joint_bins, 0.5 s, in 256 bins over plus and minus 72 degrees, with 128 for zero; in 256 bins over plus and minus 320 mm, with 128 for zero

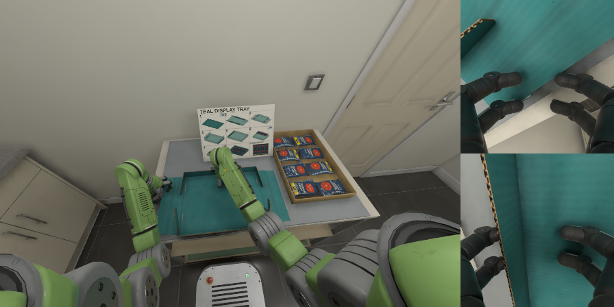R joints -24 4 40 61 138 112 -14, 558 -7 17, 25 0 -97, -97 -1 -25, 49, tips 19 -33 133, 18 32 130, -18 32 130, -18 -32 131. L joints 18 5 12 102 129 146 63, 483 296 30, 15 -9 -98, -71 68 -17, 34, tips 18 26 132, 18 -24 131, -18 -24 131, -18 24 130. Torso joints 743. Base. Camera 107 -6 737, 65 -6 -76, -9 -100 0

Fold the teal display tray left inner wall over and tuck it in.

128 128 128 128 128 128 128 111 128 128 128 128 128 128 128 128 128 128 128 128 117 119 150 126 97 155 112 37 128 127 128 128 128 128 128 128 128 128 128 128 128 128 128 128
